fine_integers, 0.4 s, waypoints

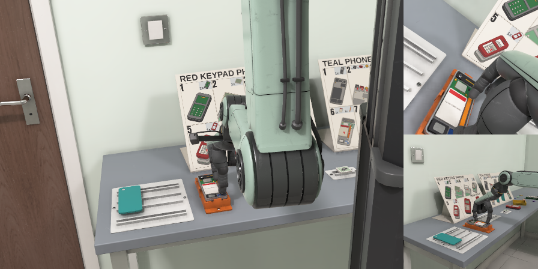R 244 -352 845, 4 0 -100, 42 -91 2, 34, tips 20 20 148, 20 92 149, 8 54 76, -14 51 68. Base. Camera 9 562 1350, 27 -89 -37, -96 -26 -6
24362,-35153,84540,30592,6666,620,3419,1967,1952,14799,1981,9161,14950,828,5402,7620,-1353,5130,6769,0,0,0

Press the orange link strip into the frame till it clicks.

24335,-34881,83530,30704,6703,542,1856,2175,4385,14390,2268,6992,14548,832,5331,7630,-1352,5138,6772,8,1,-2
